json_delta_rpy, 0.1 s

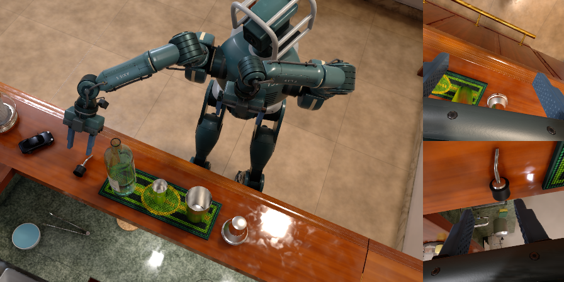R 502 -492 1137, 57 -7 -82, 11 99 -1, 52. L 351 -36 1298, 0 0 -100, 0 100 0, 110. Base. Camera 1052 -77 2335, -50 -1 -87, -21 97 11

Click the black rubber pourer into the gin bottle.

{"right": {"position": {"x": 0.5, "y": 0.8, "z": -0.9}, "grip": 0.45}}
